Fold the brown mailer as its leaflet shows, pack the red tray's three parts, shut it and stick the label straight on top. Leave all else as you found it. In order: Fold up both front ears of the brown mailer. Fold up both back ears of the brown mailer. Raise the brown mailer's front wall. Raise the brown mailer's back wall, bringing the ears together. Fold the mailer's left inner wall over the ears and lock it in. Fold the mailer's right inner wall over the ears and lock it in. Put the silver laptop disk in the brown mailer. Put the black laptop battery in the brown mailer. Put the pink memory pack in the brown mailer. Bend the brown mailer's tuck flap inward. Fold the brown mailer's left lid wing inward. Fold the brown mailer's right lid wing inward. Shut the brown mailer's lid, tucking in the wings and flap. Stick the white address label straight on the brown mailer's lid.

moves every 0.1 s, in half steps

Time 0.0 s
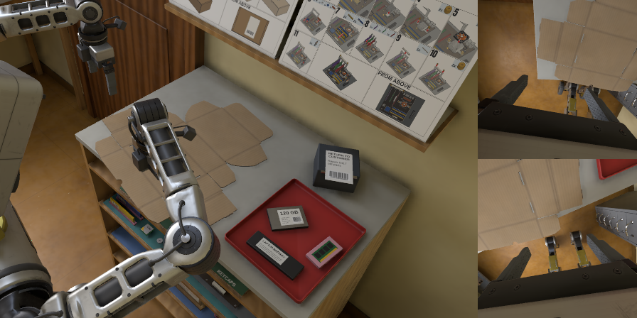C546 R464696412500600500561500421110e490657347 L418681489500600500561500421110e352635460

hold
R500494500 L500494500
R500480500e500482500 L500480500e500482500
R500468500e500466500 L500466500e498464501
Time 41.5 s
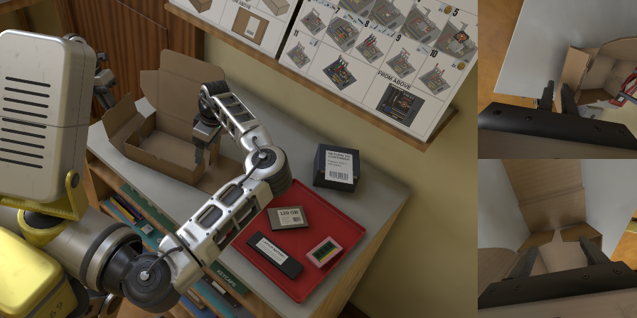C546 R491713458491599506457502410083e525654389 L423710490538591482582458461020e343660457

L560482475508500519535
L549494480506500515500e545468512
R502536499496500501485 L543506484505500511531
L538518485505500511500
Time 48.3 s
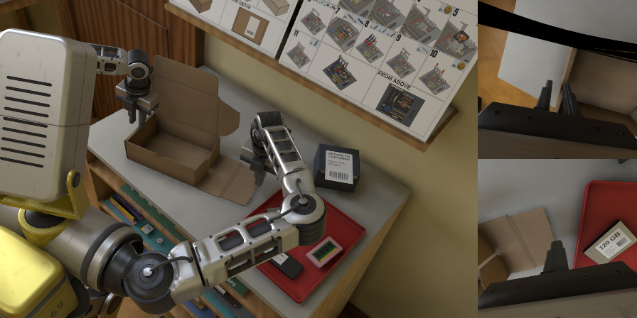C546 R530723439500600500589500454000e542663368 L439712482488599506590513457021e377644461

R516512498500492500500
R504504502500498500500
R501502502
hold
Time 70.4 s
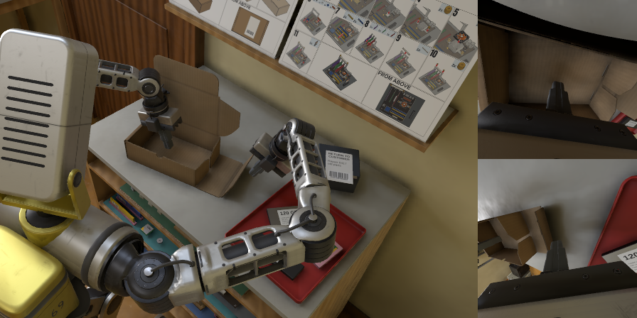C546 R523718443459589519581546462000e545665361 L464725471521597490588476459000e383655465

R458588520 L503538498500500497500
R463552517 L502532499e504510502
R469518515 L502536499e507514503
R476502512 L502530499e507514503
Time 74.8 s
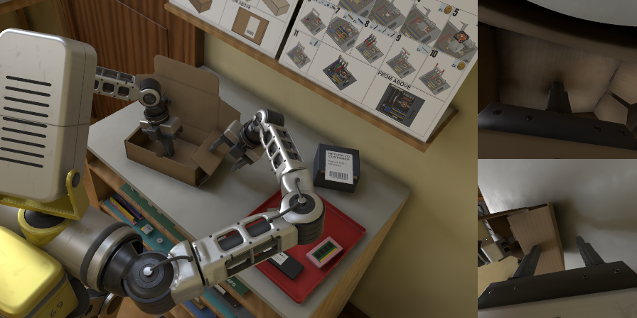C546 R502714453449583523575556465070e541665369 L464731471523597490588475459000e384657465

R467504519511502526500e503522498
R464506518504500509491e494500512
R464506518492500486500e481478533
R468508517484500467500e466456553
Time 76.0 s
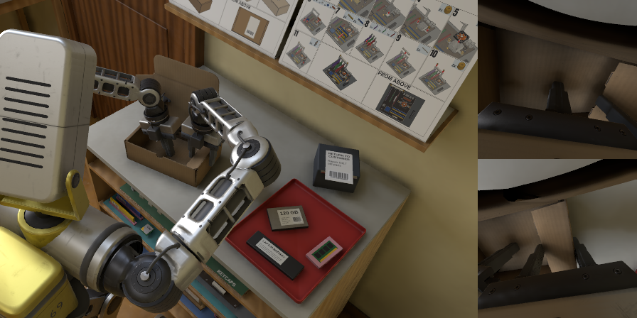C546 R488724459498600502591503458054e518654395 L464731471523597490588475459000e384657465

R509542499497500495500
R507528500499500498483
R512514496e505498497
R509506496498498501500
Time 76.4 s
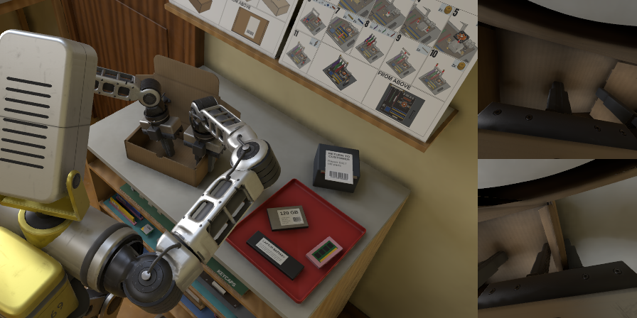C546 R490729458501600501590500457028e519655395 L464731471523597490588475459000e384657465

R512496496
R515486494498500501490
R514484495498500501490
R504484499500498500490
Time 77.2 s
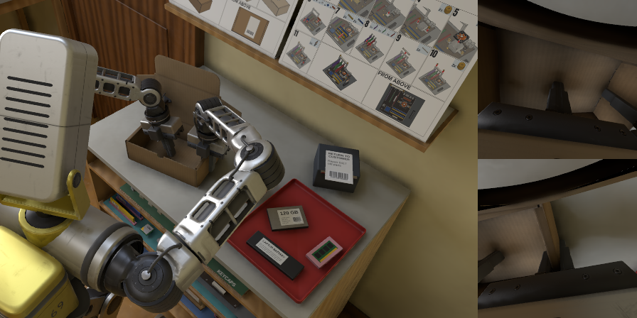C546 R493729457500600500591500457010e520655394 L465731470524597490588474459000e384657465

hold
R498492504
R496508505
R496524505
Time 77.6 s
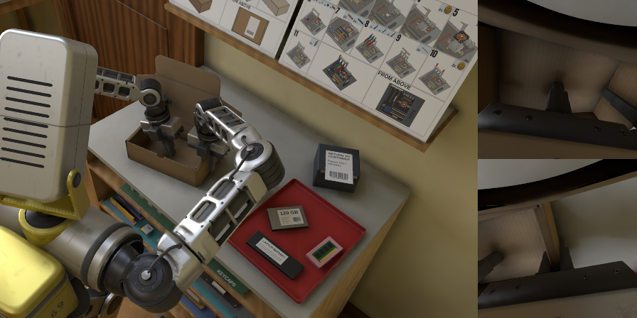C546 R493729457500600500590500457009e520655394 L465731470524597490588474459000e384657465

R496534505
R496540505
R495526503
R495510503497498502513
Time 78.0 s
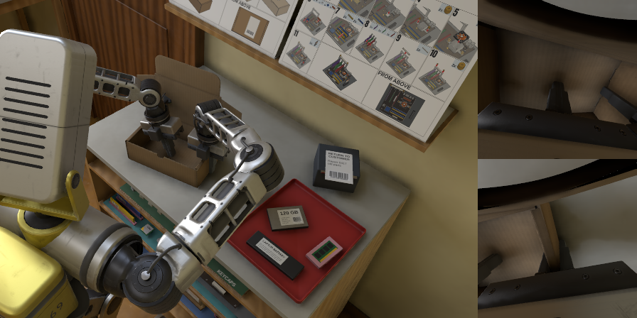C546 R493730457501600501590500457009e520656394 L465731470524597490587474459000e384657465

R495502503
R497488502
R501454502
R504420502499500498500
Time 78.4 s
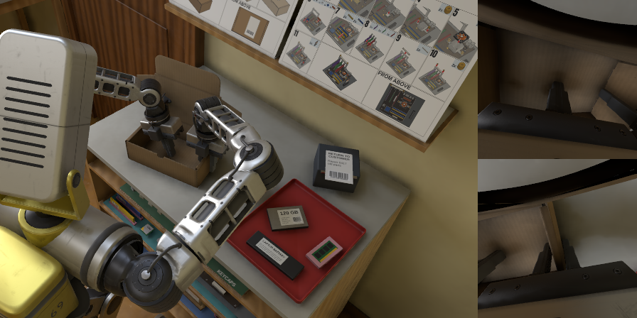C546 R492726457500600500591500458023e520654394 L465731470524597490587474459000e384657465

R504408502496500491500e481448494
R506418501493500483500e468450503
R514454495491500484500e473468504
R518490495494500487500e487486502
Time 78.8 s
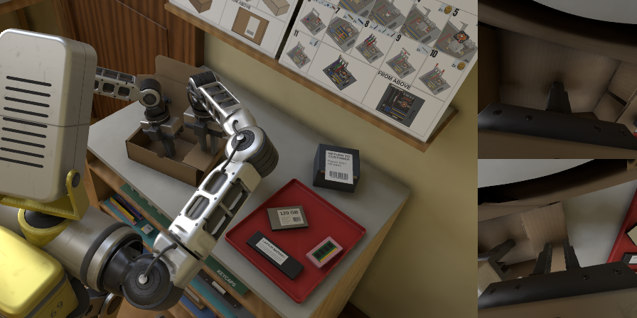C546 R494710456509599496590490458022e516645393 L465731470524597490587474459000e384657465

R515514497e498502504
R506526501498500497500
R501532502
R501534502
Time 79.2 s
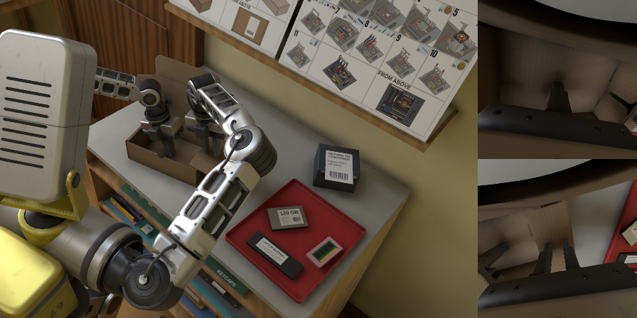C546 R495712456513599495590486458022e515645394 L465731470524597490587474459000e384657465

R501536502
hold
hold
hold
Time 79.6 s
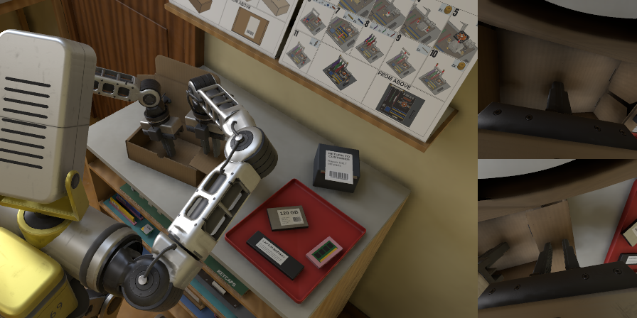C546 R495712456512599496590487458021e516646393 L465731470524597490587474459000e384657465

R501514502497500500500 L497530500
R503496500501500502519 L499530498
R517488496508500519500
R529486489514500537540 L499530498
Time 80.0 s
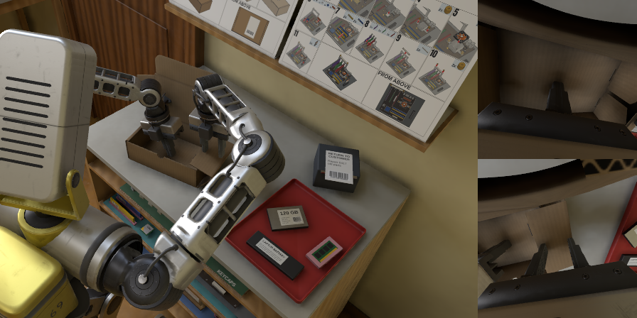C546 R497710455503600500591497458055e519646390 L465731470524597490588474459000e384657465

R537500486521500551526
R530512491526500558508
R517518496527500559500e571560428
R501518502526500558500
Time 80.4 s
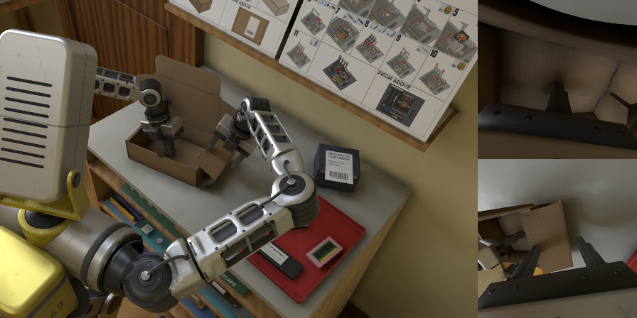C546 R502711453467593516584537461072e537656374 L465731470523597490588475459000e384657465

R492518506525500556500
R487516509522500548494
R479510515512500528500
R469506519501500504492
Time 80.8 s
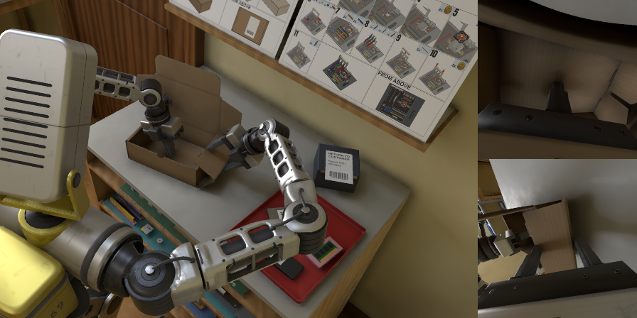C546 R499714454439574529567567469066e543669367 L465731470523597490588475459000e384657465

R465504520490500483500
R468506517483500465500e465444551
R474510516478500455500
R481514511477500450500
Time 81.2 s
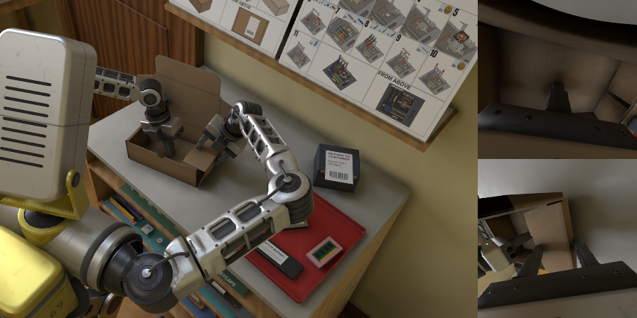C546 R492715457457588520580547463060e536659378 L465731470523597490588475459000e384657465

R487520509477500450500
R490528510478500452500
R493536507481500459500
R496544505486500470494
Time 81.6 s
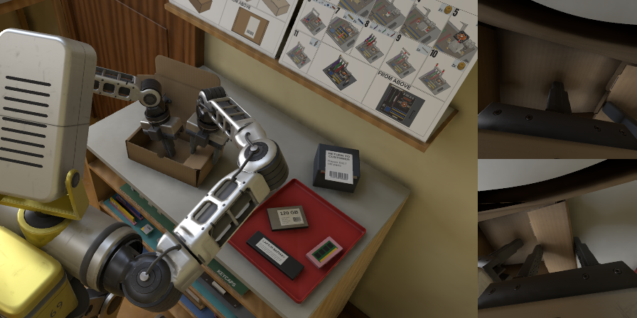C546 R489720459493600504590508458060e522651391 L465731470524597490588475459000e384657465

R501556502489500481500
R504556499492500489484
R509540499
R510524498500500500490
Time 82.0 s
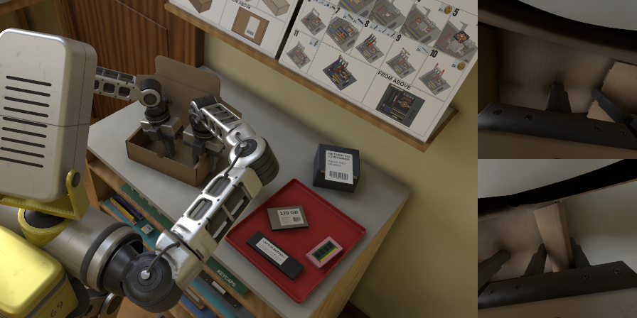C546 R490729458501600500590499457034e518654396 L465731470523597490588475459000e384657465

R513506498e505494494
R512498496500500500492
R514488495500500500493
R513482498498500501494
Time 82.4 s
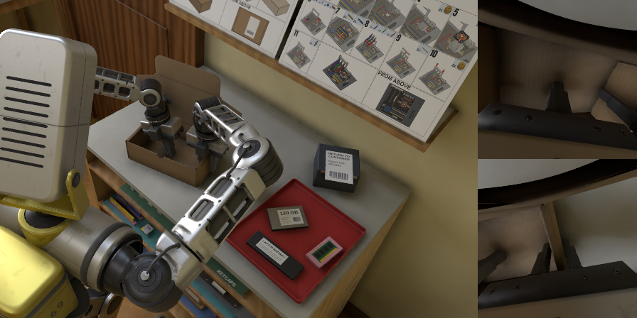C546 R492728457500600501590500457024e519653394 L465731470523597490588475459000e384657465

R512484499
R513484498 L499530498
hold
hold
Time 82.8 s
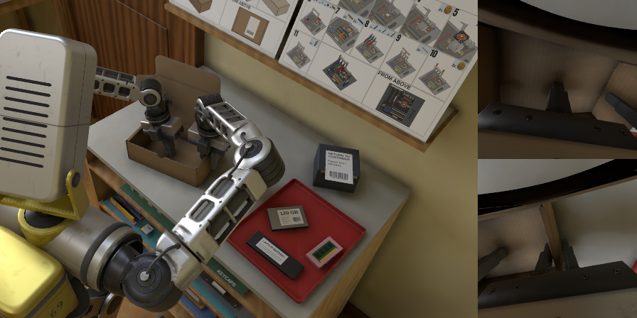C546 R493725457499600500590501457020e520652393 L465731470524597490588474459000e384657465

R507498500
hold
hold
hold
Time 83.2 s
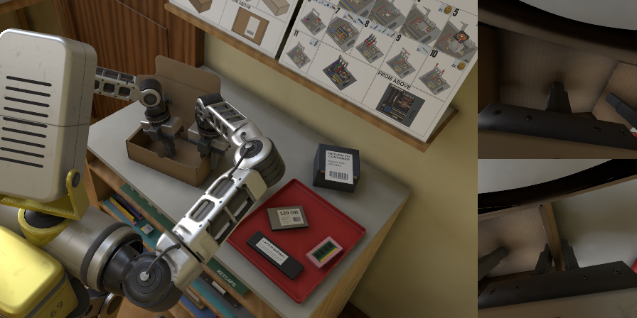C546 R493725457499600500590501457020e520652393 L465731470524597490588474459000e384657465

R506498501499500498487
R504496502
hold
R504498502
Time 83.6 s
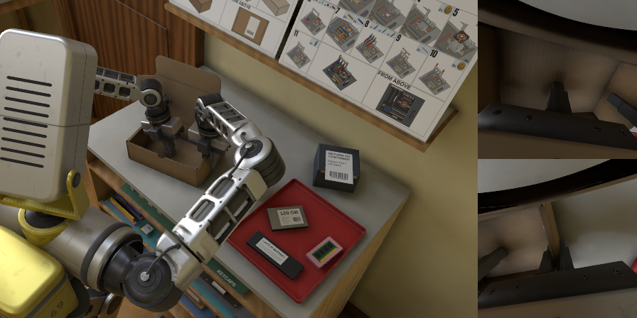C546 R493725457500600500590500457009e520652393 L465731470524597490588474459000e384657465

R504510502500500500497
R504522502
R504534502
R502546503
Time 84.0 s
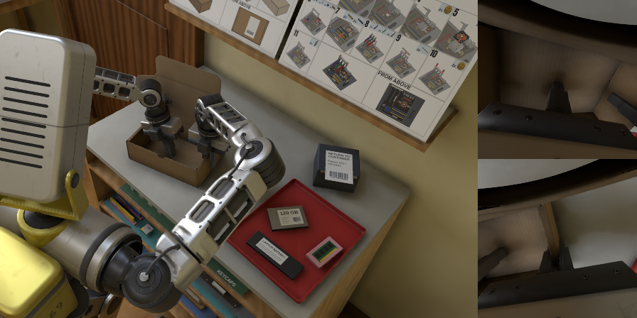C546 R494725457500600501590500457009e520652393 L465731470524597491587474459000e384657465

R502554503
R501554502
R501548502
hold
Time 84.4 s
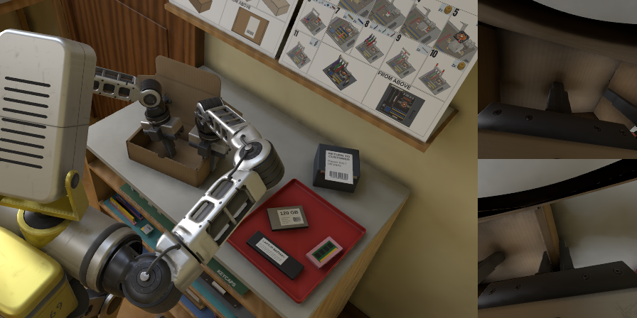C546 R494728457501600501590500457009e520654393 L465731470524597491587474459000e384657465

hold
hold
hold
R500544500497498502497
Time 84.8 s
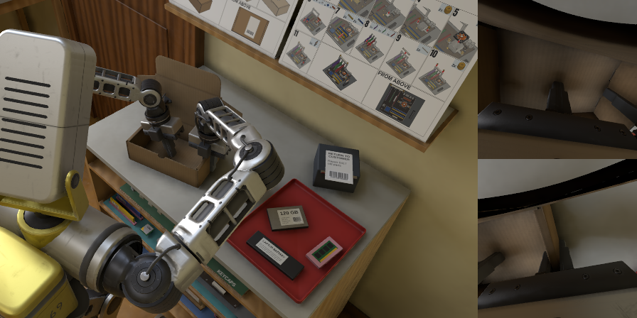C546 R494729457501600501590500457009e520654393 L465731470524597491587474459000e384657465

R500550500
R499552498
R499550498
R499536498
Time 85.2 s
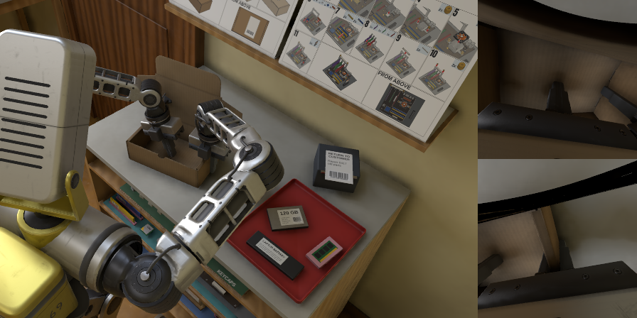C546 R494730457500600501590500457009e520655394 L465731470524597491587474459000e384657465

R499522498497498502510
R499512498497500502507
R497500500498500501500
R500498500
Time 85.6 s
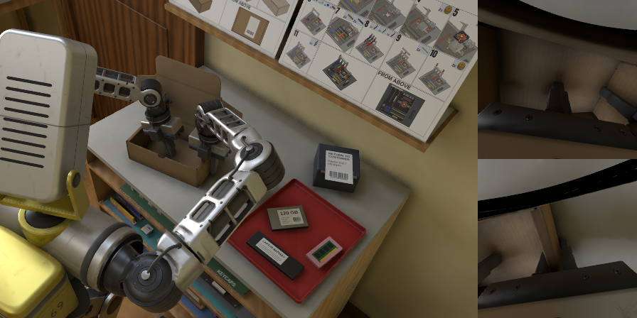C546 R494730457500600500590500457016e521655393 L465731470524597490588474459000e384657465

hold
hold
R501502502
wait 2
R513502501500494500523
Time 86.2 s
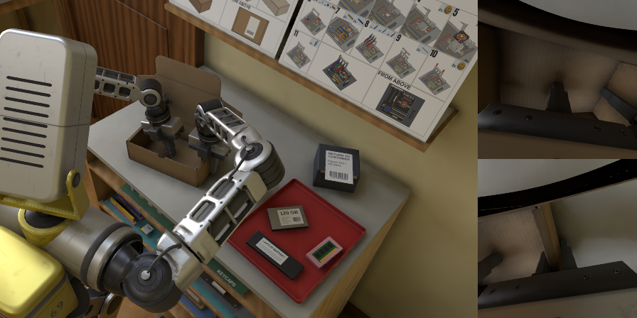C546 R494730457500600500590500457016e520655393 L465731470524597490588474459000e384657465

R526502499499490498540
R530502498497488500531
R528502498497488500529
R528502498499488498500e506492491
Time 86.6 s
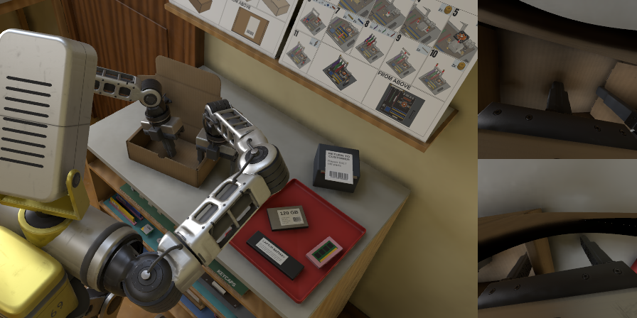C546 R500730456501600499594499466086e523655392 L465731470524597490588474459000e384657465

R527502496499488498522e505494494
R526500499499488498500
R526502499499490498500
R522504499499494498500
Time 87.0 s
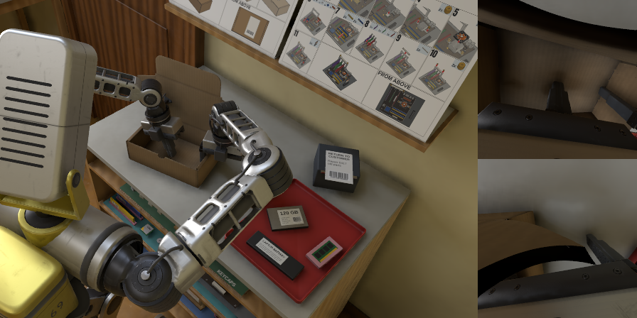C546 R504730455502600499596498473109e524655390 L465731470524597490588474459000e384657465

R517504500
R513508501499500496500
R511514502498500494500
R508516501498502494500
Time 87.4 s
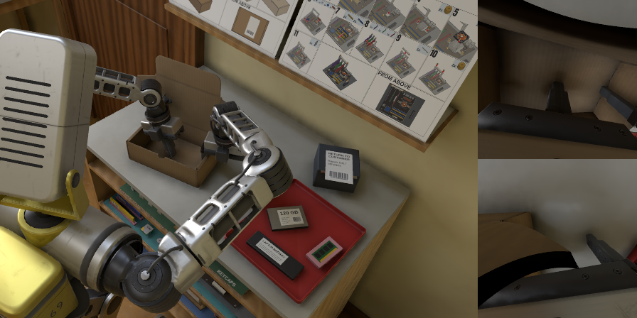C546 R505730455503600499597496475109e524655390 L465731470524597490588474459000e384657465

hold
hold
R508508501499502498500
R508504501498500501500
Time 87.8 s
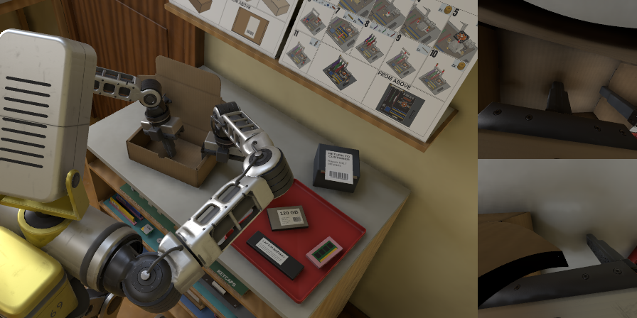C546 R505730455502600499597498475109e525655390 L465731470524597490588474459000e384657465

R512508499498500497500
R513512498497502492500 L497528500
R513514498 L498514501498500501500
R512514499498502494500 L501492502500500500500
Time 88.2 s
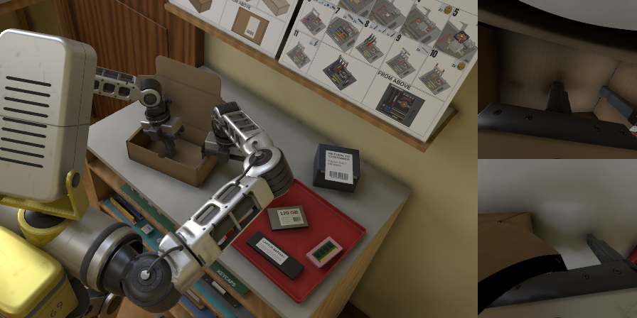C546 R506730455502600499597497475109e525655390 L465730470524596490587474459000e384657465

L505452497
R510514498 L509412489502500496500
L516408464509504479500e464450487
L526424440518508460500
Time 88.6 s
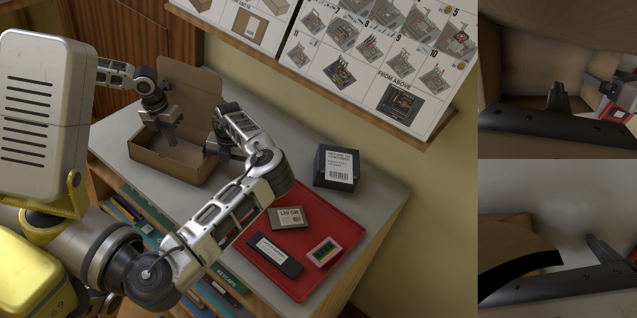C546 R506730455503600499597497475109e525655389 L468714465534594494583467456000e380650463

L545446424524510451500
L559464421525510448500
L571486430521510453500
L576504441517508461500
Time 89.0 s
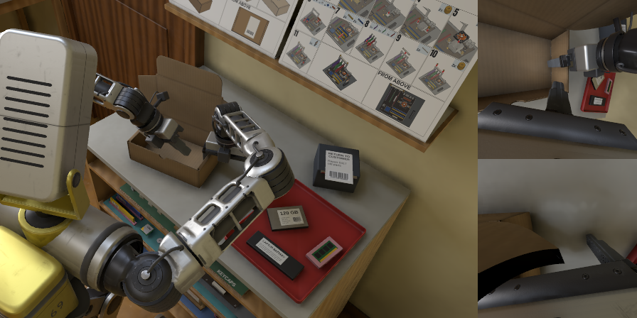C546 R506730455503600499597497475109e525655389 L481708449565576506565449443000e377645461

L563512461510506473500e547512504
L535514480e530512504
L515520497e515510504
L508528501
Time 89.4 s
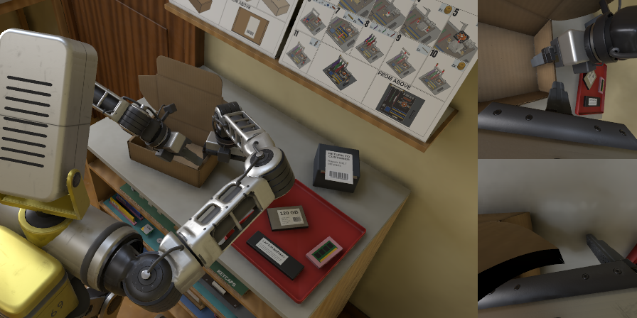C546 R506730455503600499597497475108e525655389 L488711445571570507559446440000e384647462

L507528503501500502500
L505530504501500504500
L506532505500500507500
L506530505500498507500
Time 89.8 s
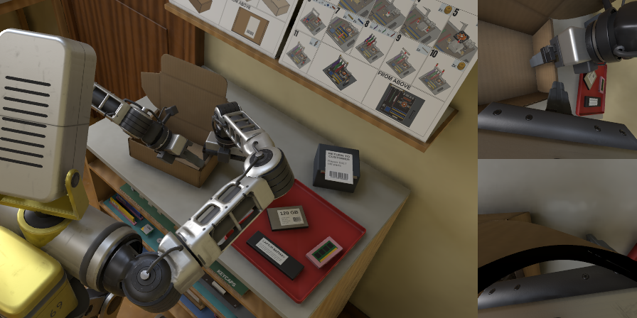C546 R506730455503600500597497474108e525655389 L489712444572569507558446439000e385648462

L503528505
hold
L500528507
hold
hold
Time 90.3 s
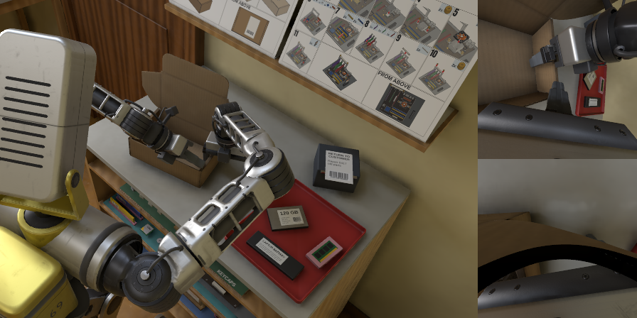C546 R507730455503600500597497474108e525655389 L489712444572569507558445440000e386648462

L501524509
L501518509
L500514510501498504500
L498508511501498502500
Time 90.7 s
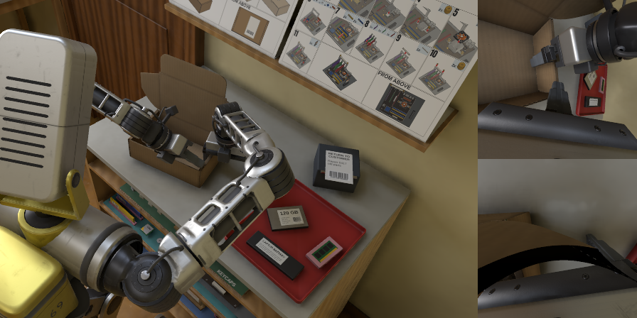C546 R507730455503600500597497474108e525655389 L488712445572569507558446440000e385648462

L493500510500498500500
L489486508
L461470518e453474492
L422460538498500501500e405468486
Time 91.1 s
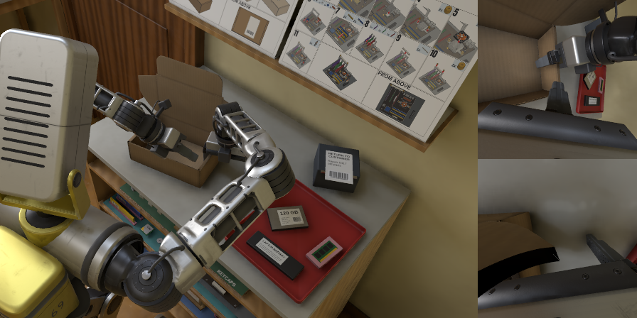C546 R507730455503600499597497474108e525655389 L484708447572569507559446440000e380646462

L397462555492498506500e375502490
L395468567485498510522e374532491
L400474573479500512500
L401478578478502513500
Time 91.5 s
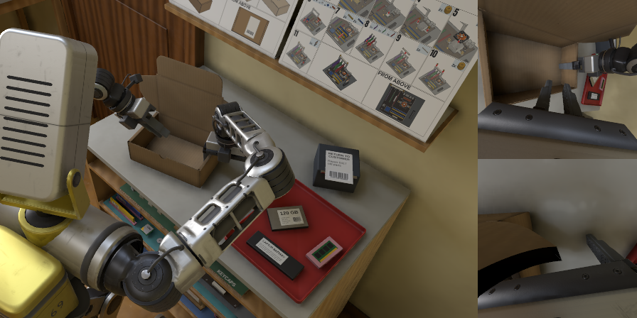C546 R507730455503600499597497474108e525655389 L460700462567574500563443448022e354650459

L402480579476502515500
L403480581476500515500
L402480584479500515500e465514485
L402482584479500515500e480504489
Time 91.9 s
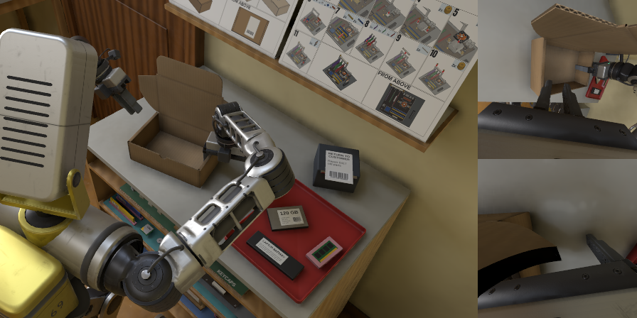C546 R507730455503600499597497474108e525655389 L438696480559580487569442457022e342656456

L404480580478500513500e492502496
L408480577478500513500
L431486558484500512500
L465494530
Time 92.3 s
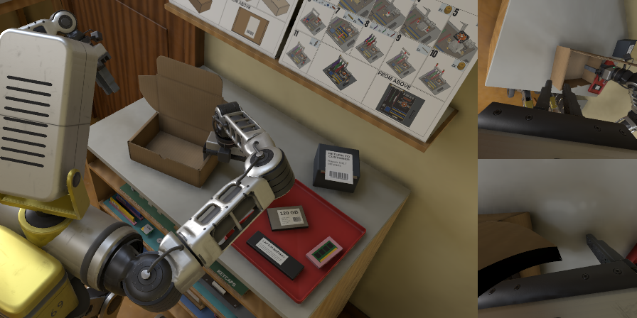C546 R507730455503600499597497474108e525655389 L422692493553581476573442465022e342657456

L488500511498500504500
hold
hold
R503512498
R498504501498500497500
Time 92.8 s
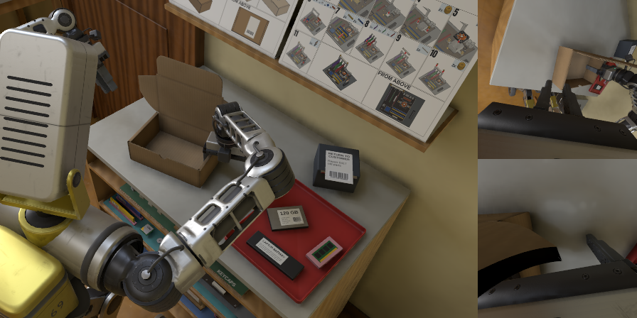C546 R507730455503600499597497474108e525655389 L421692494552582476574442465022e342657456

R495488503500500500500
R491444504 L501500502
R493402500
R500386493
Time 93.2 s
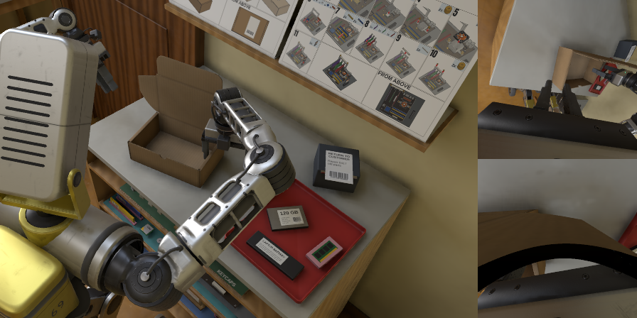C546 R505716455503600500597497474108e525650388 L421692494552582476574443465022e343657456

R513396484e499448471
R544434462
R574474438500508500483
R587504429500534500500
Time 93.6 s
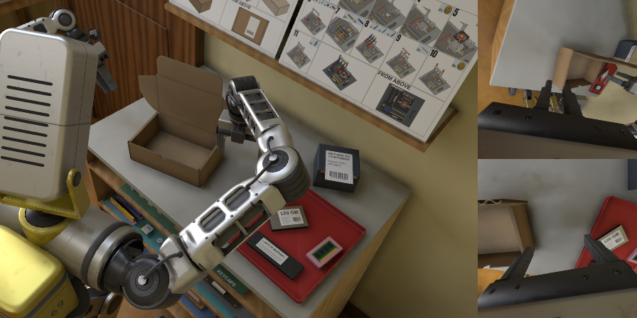C546 R514704447503600500596497472100e530643378 L421692494552582476574442465022e342657456

R581514431500560500500
R573526434501574502500e536502430
R573534434501576502500
R572538432501574502500
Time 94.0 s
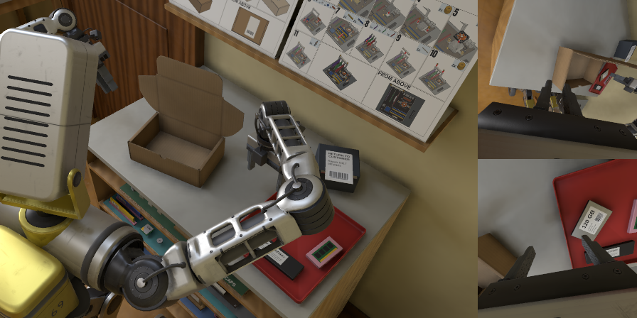C546 R533710431501600500566499425091e538644362 L421692494552582476574442465022e342657456

R569538432501574502500e535536429
R566536434501572502500e534546430
R561534440501566502500e527546437
R541522461500544500500
